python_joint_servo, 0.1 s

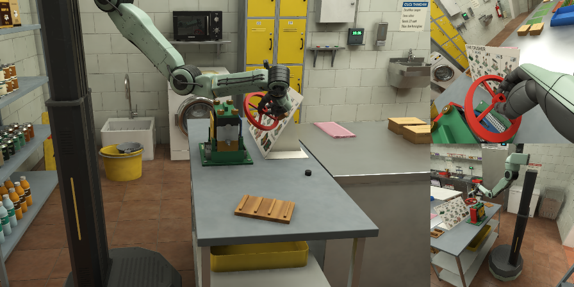R joints 28 39 62 52 -108 -12, 642 -88 1078, -44 66 -61, 90 36 -25, 19, tips 20 36 148, 31 75 150, 8 75 150, -13 51 67. Torso joints 783. Base. Camera 285 -1545 1460, 10 94 -33, 99 -11 0
arm.servo_j([0.492, 0.680, 1.087, 0.900, -1.882, -0.217])
arm.gripper.move(0.019)
arm.move_thumb(0.020, 0.036, 0.148)
arm.move_index(0.031, 0.075, 0.150)
arm.move_middle(0.008, 0.075, 0.150)
arm.move_ring(-0.013, 0.051, 0.067)
torso.move(0.783)
base.move(0.000, 0.000, 0.000)

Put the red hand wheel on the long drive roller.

arm.servo_j([0.546, 0.679, 1.037, 0.891, -1.891, -0.129])
arm.gripper.move(0.004)
arm.move_thumb(0.023, 0.070, 0.135)
arm.move_index(0.028, 0.057, 0.143)
arm.move_middle(0.007, 0.058, 0.142)
